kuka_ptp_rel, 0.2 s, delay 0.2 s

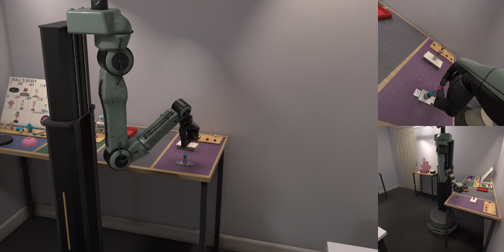R joints -36 -7 133 23 -96 -32, 324 292 896, 0 0 -100, 24 97 0, 4, tips 22 39 128, 24 70 131, 8 54 76, -13 51 68. Torso joints 648. Base. Camera 555 -1421 1637, -12 93 -35, 99 14 2

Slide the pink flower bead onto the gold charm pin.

PTP_REL {A1 0.01, A2 -0.47, A3 -0.84, A4 -0.02, A5 1.21, A6 -0.51}
GRIP(0.0)
